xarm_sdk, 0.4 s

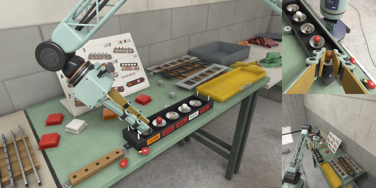R 725 103 56, -67 -10 -73, -14 99 0, 20. Base. Camera 606 619 444, 19 -86 -46, -98 -19 -5
arm.set_servo_cartesian([725.5, 103.4, 55.8, 179.9, -42.7, -171.7])
arm.set_gripper_position(97)
base.move(0.0, 0.0, 0.0)

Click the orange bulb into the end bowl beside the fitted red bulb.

arm.set_servo_cartesian([725.3, 103.2, 55.7, 179.9, -42.7, -171.7])
arm.set_gripper_position(169)
base.move(0.0, 0.1, 0.0)
